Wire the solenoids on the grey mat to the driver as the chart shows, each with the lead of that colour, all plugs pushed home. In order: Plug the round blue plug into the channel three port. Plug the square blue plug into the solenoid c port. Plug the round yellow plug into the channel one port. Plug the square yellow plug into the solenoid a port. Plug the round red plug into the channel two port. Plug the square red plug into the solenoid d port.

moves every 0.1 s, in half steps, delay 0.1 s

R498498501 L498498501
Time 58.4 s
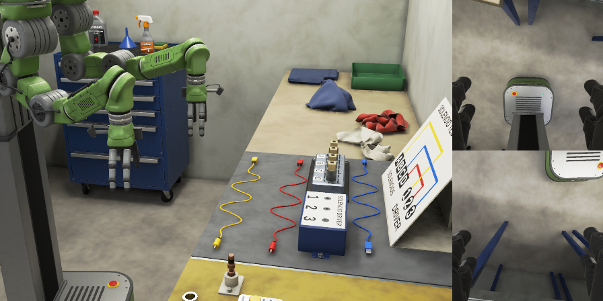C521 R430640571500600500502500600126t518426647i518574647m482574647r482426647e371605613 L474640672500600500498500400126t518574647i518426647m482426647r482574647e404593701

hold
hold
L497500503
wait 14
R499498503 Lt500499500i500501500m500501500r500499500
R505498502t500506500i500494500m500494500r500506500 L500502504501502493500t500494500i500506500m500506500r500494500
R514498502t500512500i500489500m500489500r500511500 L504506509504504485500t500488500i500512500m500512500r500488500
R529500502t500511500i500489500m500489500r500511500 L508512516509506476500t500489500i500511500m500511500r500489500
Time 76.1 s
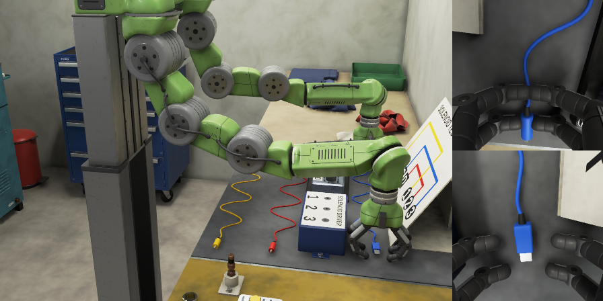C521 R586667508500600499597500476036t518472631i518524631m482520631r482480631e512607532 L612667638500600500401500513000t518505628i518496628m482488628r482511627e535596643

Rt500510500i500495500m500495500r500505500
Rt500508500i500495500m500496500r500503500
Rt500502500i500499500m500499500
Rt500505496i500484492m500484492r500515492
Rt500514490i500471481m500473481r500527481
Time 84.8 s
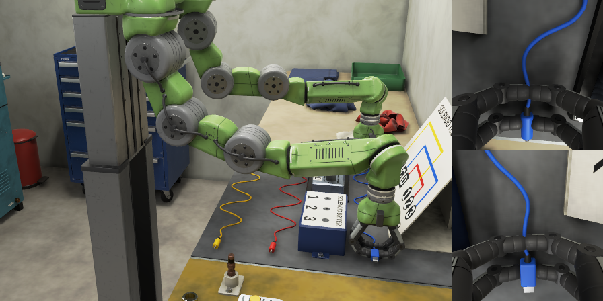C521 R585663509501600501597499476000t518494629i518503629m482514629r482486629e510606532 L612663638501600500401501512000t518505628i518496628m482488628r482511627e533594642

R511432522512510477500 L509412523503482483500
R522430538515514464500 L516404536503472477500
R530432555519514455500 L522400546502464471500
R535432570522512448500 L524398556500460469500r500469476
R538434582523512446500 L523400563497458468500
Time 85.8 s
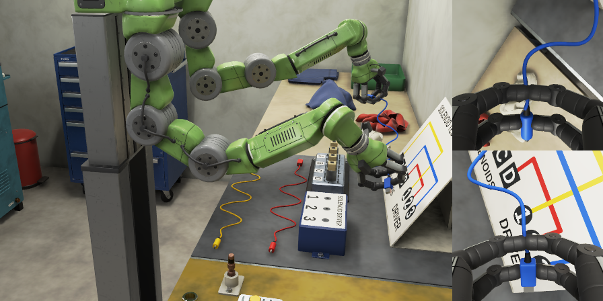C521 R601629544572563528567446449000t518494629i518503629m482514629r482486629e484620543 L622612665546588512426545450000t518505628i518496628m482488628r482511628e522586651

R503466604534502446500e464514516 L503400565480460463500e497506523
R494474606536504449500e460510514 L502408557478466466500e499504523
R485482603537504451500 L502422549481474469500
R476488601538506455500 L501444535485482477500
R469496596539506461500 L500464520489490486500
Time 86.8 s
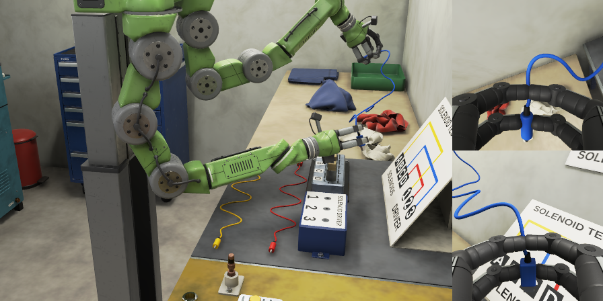C521 R592620593595483527519463409000t518494629i518503629m482514629r482486629e459631550 L625585682569571514466550420000t518505628i518496628m482488628r482511628e521585657

R455512550533524501500
R460516541531530510500
R466518532530534516500
R474516522527536521500
R483514516523534522500
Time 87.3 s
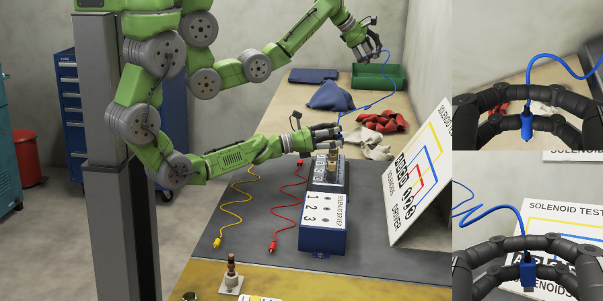C521 R582624604599486497496491401000t518494629i518503629m482514629r482486629e464626555 L625585682569571515466550420000t518505628i518496628m482488628r482511628e521586657

R488508509516528519500
R491502504511520514500
R494502499506510509500
R497498496503504504500
hold
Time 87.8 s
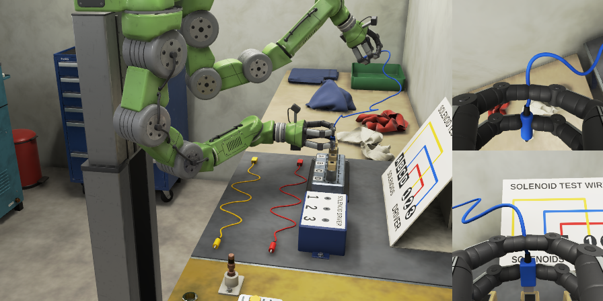C521 R579627605598500478478500402000t518494629i518503629m482514629r482486629e468624561 L625585682569571515466550420000t518505628i518496628m482488628r482511628e521586657

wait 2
L498498498
hold
L497496496
R497498496
hold
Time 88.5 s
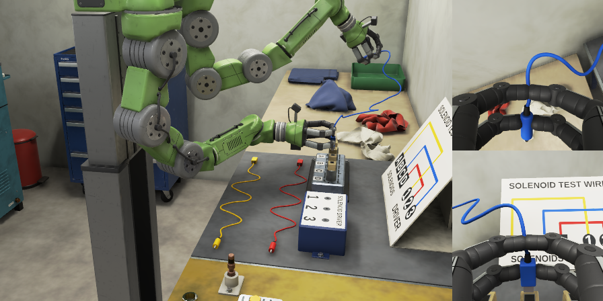C521 R580627605598500478478500402000t518494629i518503629m482514629r482486629e468624561 L625585682569571515466550420000t518505628i518496628m482488628r482511628e521585657

hold
R498500498
R500504498
R500508498
R502512498
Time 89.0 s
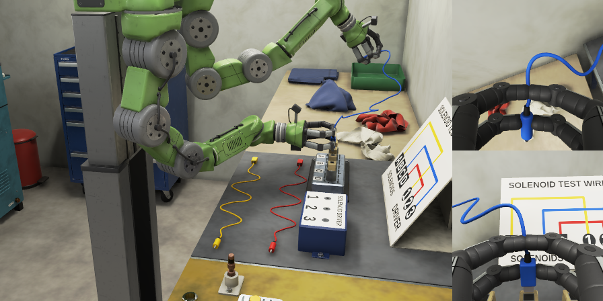C521 R580628605598500478478500402000t518494629i518503629m482514629r482486629e468624561 L625584682569571515466550420000t518505628i518496628m482488628r482511628e521585657

R502514498
R500514498
R498514498
R498510498
R498508498
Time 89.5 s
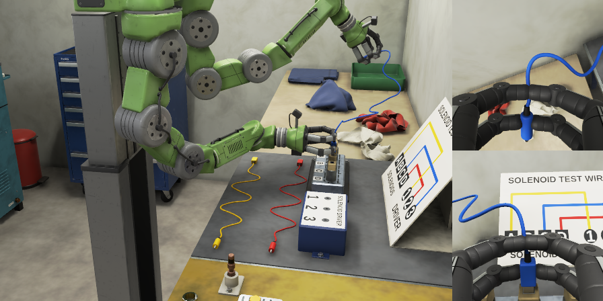C521 R580631605598500478478500402000t518494629i518503629m482514629r482486629e468625561 L625584682569571515466550420000t518505628i518496628m482488628r482511628e521585657

hold
hold
hold
hold
R498510498
R498514498 L497498496
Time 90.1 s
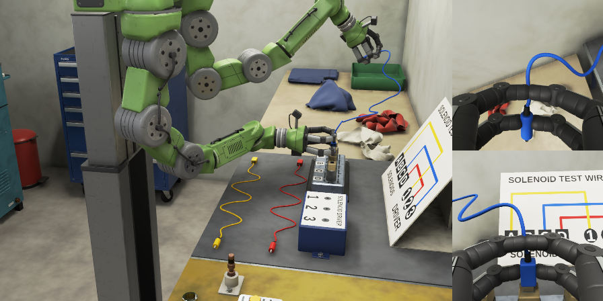C521 R580631605598500478478500402000t518494629i518503629m482514629r482486629e468625561 L625584682569571515466550420000t518505628i518496628m482488628r482511628e521585657

R498518498
R498522498
R497524496
R497528496i500469470
R497532496
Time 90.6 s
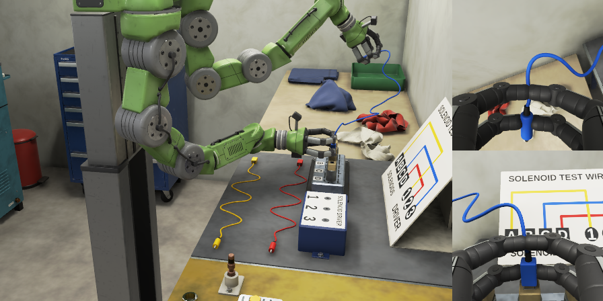C521 R580633605598499478478500402000t518494629i518503629m482514629r482487629e469625562 L624584682569571515466550420000t518505628i518496628m482488628r482511628e521585657

R497536496t501521483 L500500500
R497538496r500532473
R497536496t500521483
hold
Rt499521482
